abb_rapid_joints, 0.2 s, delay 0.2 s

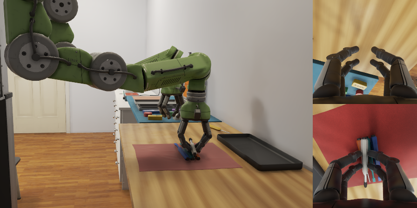R joints -23 1 67 31 138 122 -9, 522 -9 31, -1 0 -100, -98 18 1, 12, tips 18 -14 146, 18 14 146, -18 14 146, -18 -14 146. L joints 18 4 49 59 122 146 122, 524 346 63, 1 0 -100, -95 -33 -1, 28, tips 18 22 146, 18 -22 146, -18 -22 146, -18 22 146. Torso joints 708. Base. Camera 257 -883 312, 16 97 -16, 99 -15 3
T_ROB_R: MoveAbsJ [-22.9,0.9,66.5,30.9,138.1,122.2,-8.7], vmax, fine, tool0;
T_ROB_R: g_MoveTo 12.1;
T_ROB_R: Set_thumb [18.4,-14.3,146.0];
T_ROB_R: Set_index [18.4,13.9,145.8];
T_ROB_R: Set_middle [-18.4,13.7,145.9];
T_ROB_R: Set_ring [-18.4,-14.2,145.6];
T_ROB_L: MoveAbsJ [18.4,3.6,49.3,59.2,121.8,145.5,122.4], vmax, fine, tool0;
T_ROB_L: g_MoveTo 27.9;
T_ROB_L: Set_thumb [18.4,22.1,146.4];
T_ROB_L: Set_index [18.4,-21.8,146.4];
T_ROB_L: Set_middle [-18.4,-21.7,146.4];
T_ROB_L: Set_ring [-18.4,21.7,146.3];
Set_torso [707.9];
Set_base [0.0,0.0,0.0];

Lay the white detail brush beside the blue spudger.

T_ROB_R: MoveAbsJ [-22.9,0.7,66.6,31.2,138.3,122.0,-8.6], vmax, fine, tool0;
T_ROB_R: g_MoveTo 17.4;
T_ROB_R: Set_thumb [18.4,-16.8,145.9];
T_ROB_R: Set_index [18.4,16.6,145.8];
T_ROB_R: Set_middle [-18.4,16.7,146.1];
T_ROB_R: Set_ring [-18.4,-17.7,145.8];
T_ROB_L: g_MoveTo 28.1;
T_ROB_L: Set_thumb [18.4,22.4,146.3];
T_ROB_L: Set_index [18.4,-21.9,146.4];
T_ROB_L: Set_middle [-18.4,-21.8,146.3];
T_ROB_L: Set_ring [-18.4,21.9,146.2];
Set_base [0.0,-0.1,0.0];
